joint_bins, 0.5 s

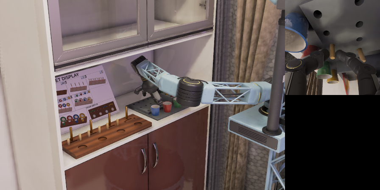R joints -75 81 -90 89 56 88 3, 667 279 56, -6 -42 -90, 96 -27 6, 11, tips 0 -18 176, 30 124 157, 0 16 178, -30 124 157. Torso joints 464. Camera -949 1700 970, 72 -58 -37, -63 -77 -1

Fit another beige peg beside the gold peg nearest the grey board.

128 128 128 128 128 128 128 0 128 142 121 128 123 132 128 106 116 128 122 133 128
